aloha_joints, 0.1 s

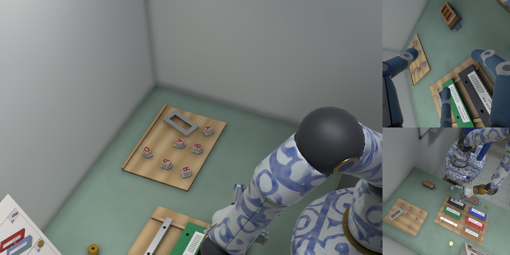R joints -69 37 -25 127 -33 55 -32, 346 68 140, 16 -77 -62, -17 60 -78, 93, tips 0 -58 147, 46 26 147, -46 26 147. Torso joints 550. Base. Camera 48 851 1247, 32 -63 -71, -91 -41 -5
[-1.200, 0.638, -0.441, 2.219, -0.581, 0.963, -0.561, 0.66, 0.000, -0.058, 0.147, 0.046, 0.026, 0.147, -0.046, 0.026, 0.147, 0.550, 0.000, 0.000, 0.000]

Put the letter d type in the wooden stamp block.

[-1.135, 0.632, -0.490, 2.188, -0.453, 0.885, -0.374, 0.63, 0.000, -0.055, 0.147, 0.046, 0.027, 0.147, -0.047, 0.027, 0.147, 0.550, 0.000, 0.000, 0.000]
